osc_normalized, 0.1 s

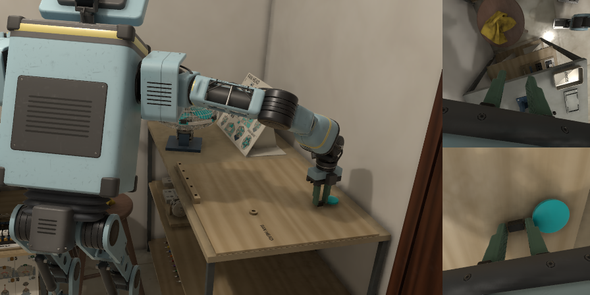R 160 -765 31, 0 0 -100, 54 -84 0, 29. L 464 221 240, 0 0 -100, -98 17 0, 32. Base. Camera -1245 -502 754, 93 6 -37, 9 -99 7

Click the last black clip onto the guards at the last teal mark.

[0.000, 0.000, 0.000, 0.000, 0.000, 0.000, 1.00, 0.000, 0.000, 0.000, 0.000, 0.000, 0.000, 0.41, 0.000, 0.000, 0.000]
